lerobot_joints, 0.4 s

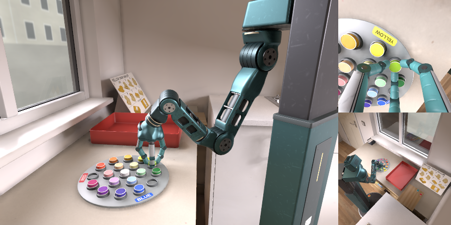R joints -77 20 117 -28 -105 -150, 220 382 850, 0 0 -100, -85 -53 0, 24, tips 0 -21 152, 20 11 153, -15 9 152. Torso joints 584. Base. Camera -394 735 1239, 79 -55 -27, -58 -82 -1
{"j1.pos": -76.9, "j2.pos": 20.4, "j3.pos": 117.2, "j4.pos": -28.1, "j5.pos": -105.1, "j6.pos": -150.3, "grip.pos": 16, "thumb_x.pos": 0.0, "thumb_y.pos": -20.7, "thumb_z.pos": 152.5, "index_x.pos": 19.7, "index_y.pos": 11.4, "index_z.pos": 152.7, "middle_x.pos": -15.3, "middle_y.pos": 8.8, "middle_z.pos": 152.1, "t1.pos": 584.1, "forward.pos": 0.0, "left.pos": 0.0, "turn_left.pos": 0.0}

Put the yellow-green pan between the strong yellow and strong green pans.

{"j1.pos": -77.0, "j2.pos": 20.5, "j3.pos": 117.1, "j4.pos": -28.2, "j5.pos": -105.2, "j6.pos": -150.3, "grip.pos": 17, "thumb_x.pos": 0.0, "thumb_y.pos": -21.9, "thumb_z.pos": 152.5, "index_x.pos": 20.8, "index_y.pos": 11.4, "index_z.pos": 152.6, "middle_x.pos": -16.4, "middle_y.pos": 9.4, "middle_z.pos": 152.1, "t1.pos": 583.9, "forward.pos": 0.1, "left.pos": 0.0, "turn_left.pos": 0.0}
